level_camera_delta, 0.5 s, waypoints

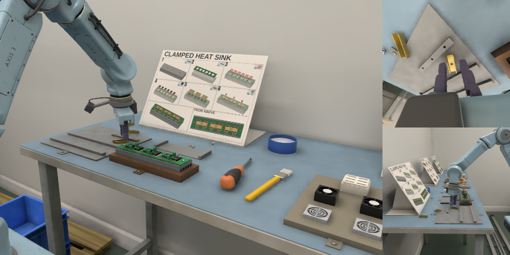R -203 303 968, 1 99 12, 38 11 -92, 24. Base. Camera 335, 0 28 96, 100 -2 0

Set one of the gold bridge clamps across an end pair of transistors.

R502516502500499506500 B500500500
